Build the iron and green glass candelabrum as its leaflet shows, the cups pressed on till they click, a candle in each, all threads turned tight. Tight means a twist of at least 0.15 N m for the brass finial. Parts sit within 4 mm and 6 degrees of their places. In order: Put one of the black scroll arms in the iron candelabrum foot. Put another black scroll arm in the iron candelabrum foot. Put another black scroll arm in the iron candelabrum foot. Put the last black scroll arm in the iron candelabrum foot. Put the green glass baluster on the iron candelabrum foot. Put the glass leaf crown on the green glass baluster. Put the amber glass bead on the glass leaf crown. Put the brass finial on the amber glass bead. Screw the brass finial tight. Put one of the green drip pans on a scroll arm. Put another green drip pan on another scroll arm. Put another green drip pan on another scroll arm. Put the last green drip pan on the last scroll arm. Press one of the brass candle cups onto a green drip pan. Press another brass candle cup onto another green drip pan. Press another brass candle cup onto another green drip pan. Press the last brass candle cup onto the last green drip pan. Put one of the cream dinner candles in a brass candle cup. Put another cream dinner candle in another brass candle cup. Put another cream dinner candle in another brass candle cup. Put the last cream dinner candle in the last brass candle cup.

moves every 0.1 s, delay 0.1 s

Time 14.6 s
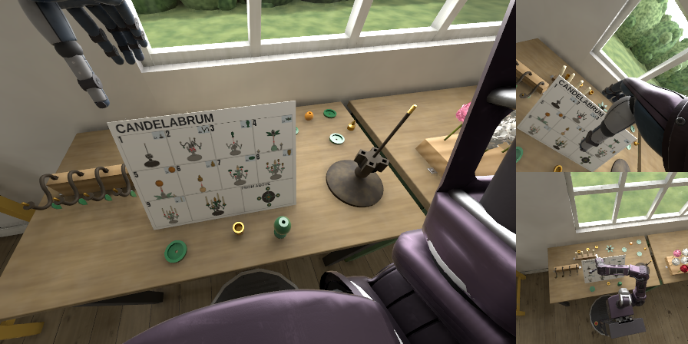C555 R454530305500600500482500598081t513490603i518589604m503590605r489590602l476588586e526481274

hold
R499500499
Ri501500500r500491501l500498501
Rm501500500r500464495l502480506
Ri502500500m502500500r502446473l505455497
R500500500r502457456l506449473
Rl503468461
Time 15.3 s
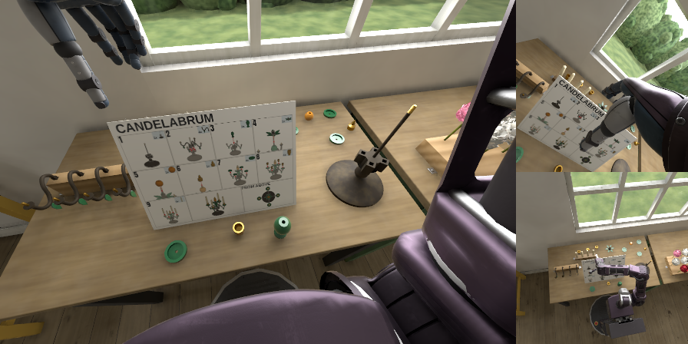C555 R454530305500600500482500598081t513490603i519589604m504590605r490553596l478565591e526481274

Rr501497482l501490471
Rl500500486
Rr500501496
R499498499r500501496
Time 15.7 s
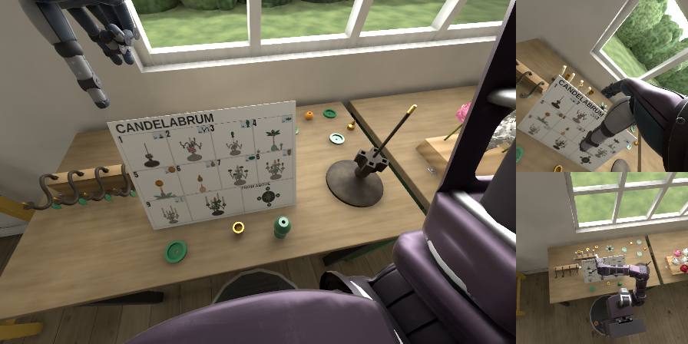C555 R454530305500600500482500598081t513489603i520589604m505590605r492533559l482532553e526481274

R499495499e500495500
R499490500e500489500
R499484500e500483500
R499479500e500479500
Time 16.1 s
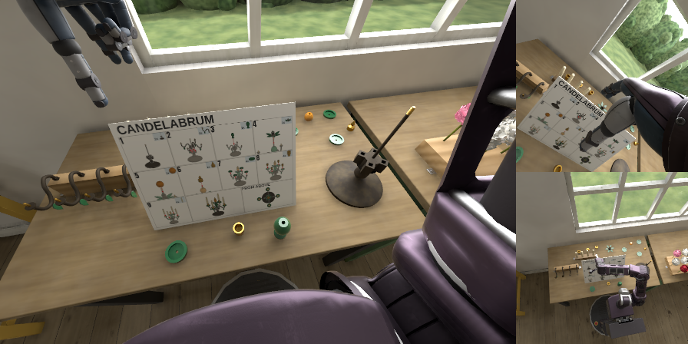C555 R454529305500600500482500598081t513489603i520589604m505590605r492534556l482532551e526481274

R499474499e500477500
R500470499e500476499
R500473499e500477499
R500475500e500477500
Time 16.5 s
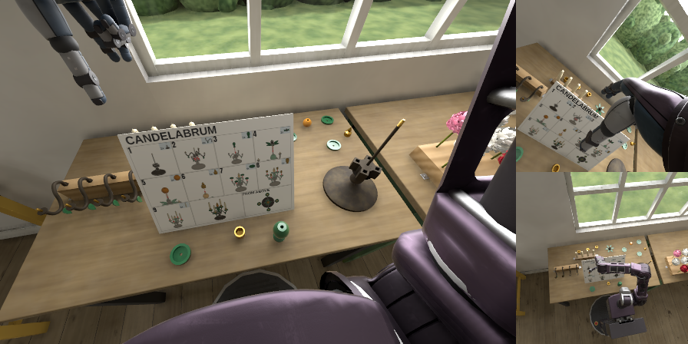C555 R454528305500600500482500598081t513489603i520589604m505590605r492534555l482532551e526481274

R499478500e500477501
R499477500e500476500
R499478499e500476500
R499477499e500476500
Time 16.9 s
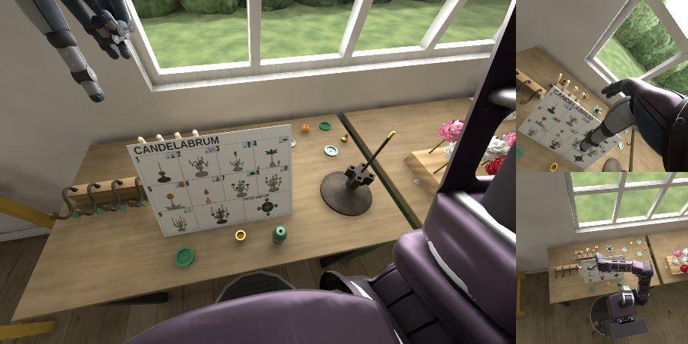C555 R454528305500600500482500598081t513489603i520589604m505590605r492534555l482532551e526481274

R499476499e500476500
R500476500e500476500
R500476500e500476500
R500476500e500476500
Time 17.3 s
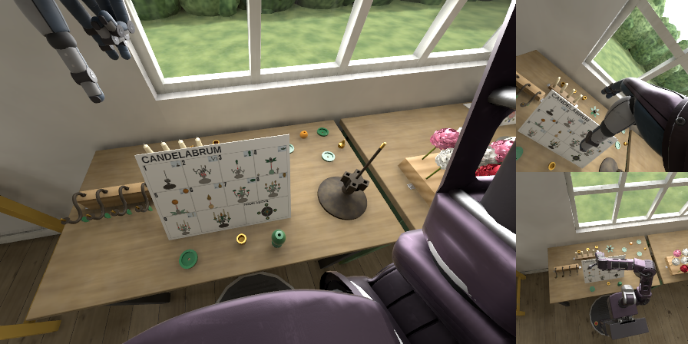C555 R454528305500600500482500598081t513489603i520589604m505590605r492534555l482532551e526480274

R499477499e500477500
R499477499e500477500
R499477499e500477500
R499477500e500477500
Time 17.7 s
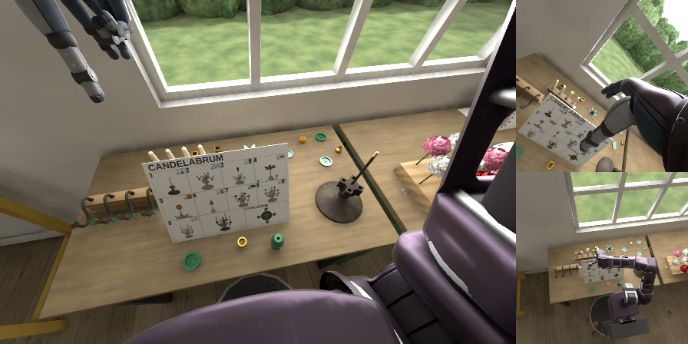C555 R454528305500600500482500598081t513489603i520589604m505590605r492534555l482532551e526481274

R499478500e500477500
R499476500e500477500
R499477499e500477500
R499477499e500477500
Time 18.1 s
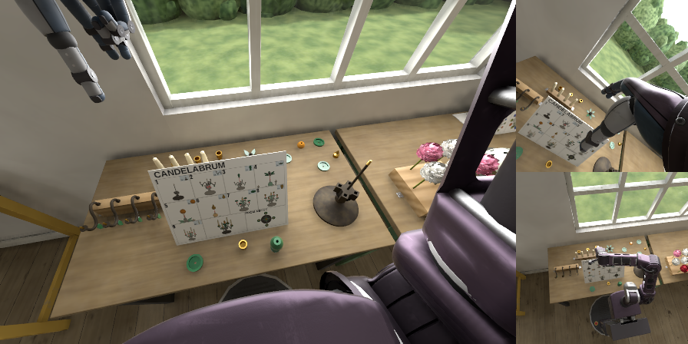C555 R454528305500600500482500598081t513489603i520589604m505590605r492534555l482532551e526481274

R500478499e500477500
R500480500e500477500
R500485500e500479501
R499491500e499485501
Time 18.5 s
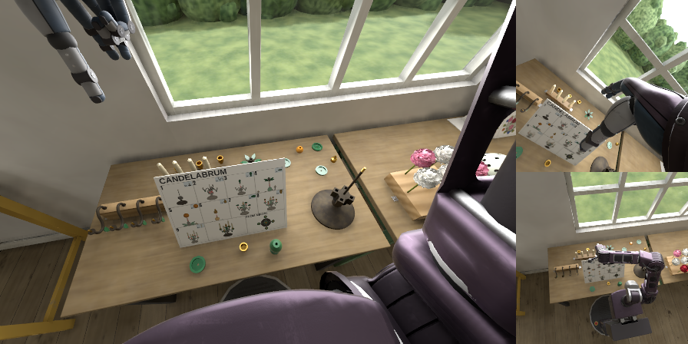C555 R454528305500600500482500598081t513489603i520589604m505590605r492534555l482532551e526481274

R499496499
hold
hold
B500501500
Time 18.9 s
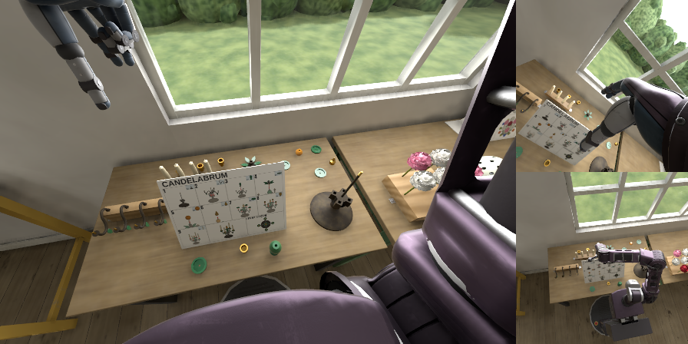C555 R454530305500600500482500598081t513489603i520589604m505590605r492534555l482532551e526481274

B499507501
B498516502
B496526503
B494536504
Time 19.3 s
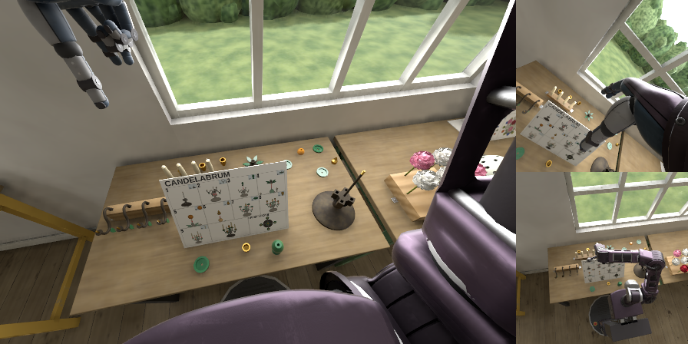C555 R453530305499600500482500598081t513489603i520589604m505590605r492534555l482532551e526481274

B492546506
B492554507
B491560508
B490564508
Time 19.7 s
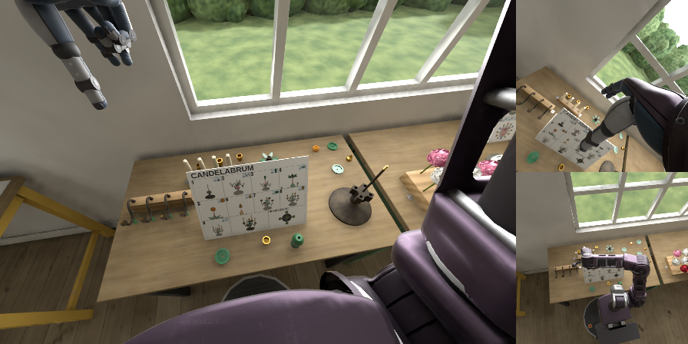C555 R453530305500600500482500598081t513489603i520589604m505590605r492534555l482532551e528481275

B489567508
B489570508
B489569509
B489568509
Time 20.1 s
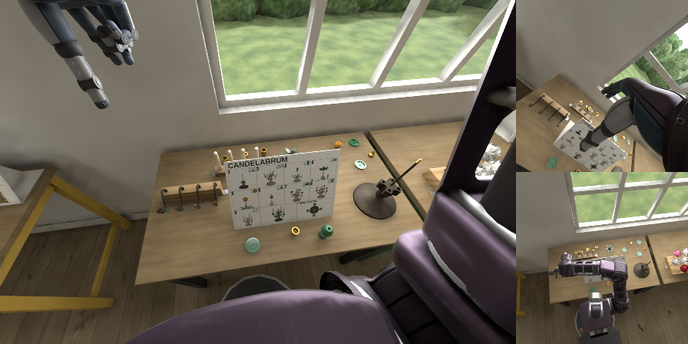C555 R454530305500600500482500598081t513489603i520589604m505590605r492534555l482532551e530481275

B490565508
B491560507
B492552507
B493545506
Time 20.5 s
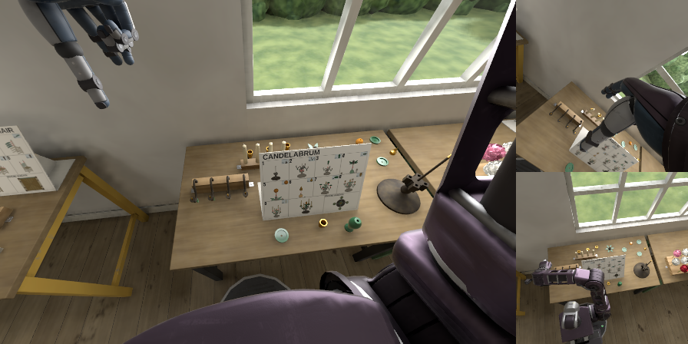C555 R454530305500600500482500598081t513489603i520589604m505590605r492534555l482532551e530481276

B494537505
B496528503
B497518502
B499508501
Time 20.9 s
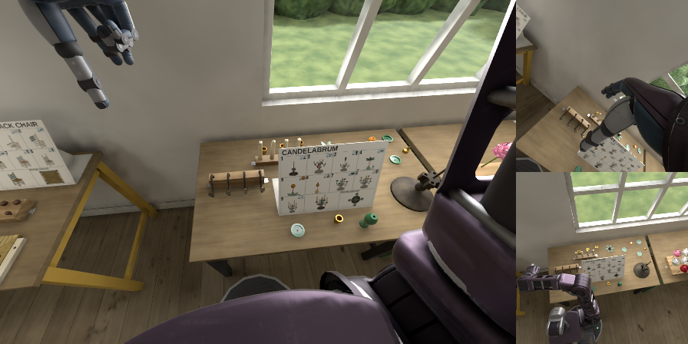C555 R454530305500600500482500598081t513489603i520589604m505590605r492534555l482532551e528481275

B500507501
B501513502
B501524503
B501534504
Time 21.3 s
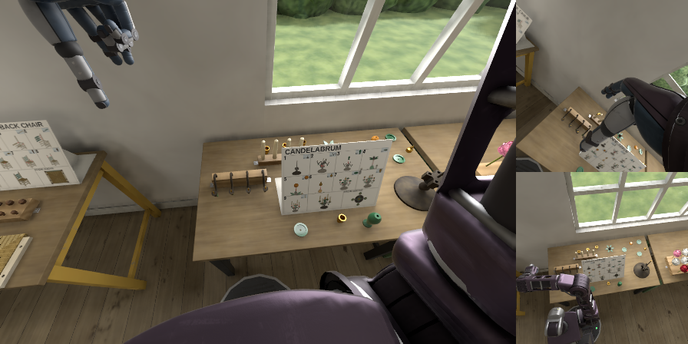C555 R454530305499600500482500598081t513489603i520589604m505590605r492534555l482532551e525481274

B501544505
B502552507
B502558508
B502563508
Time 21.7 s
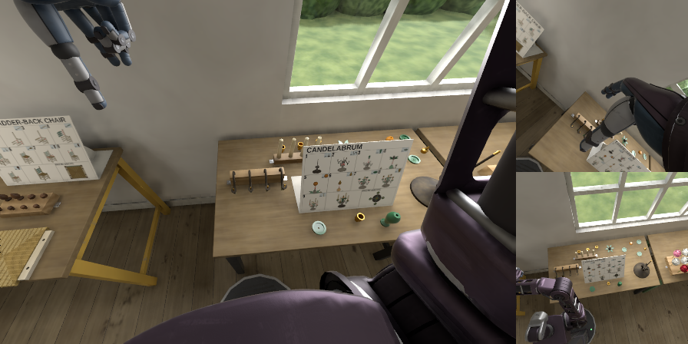C555 R453530305500600500482500598081t513489603i520589604m505590605r492534555l482532551e529481275

B502566508
B502568508
B502569509
B502569509
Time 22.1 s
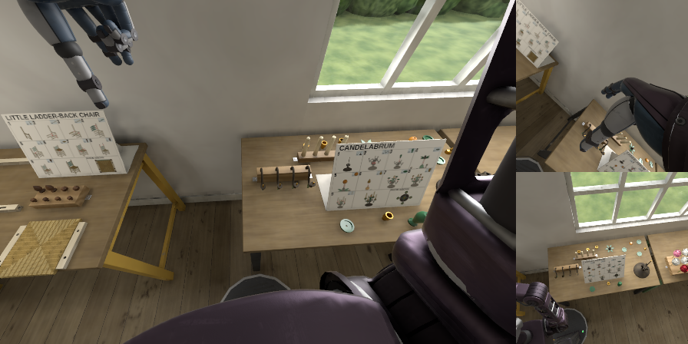C555 R454530305500600500482500598081t513489603i520589604m505590605r492534555l482532551e530481275

B502565508
B502560507
B502555507
B502549506
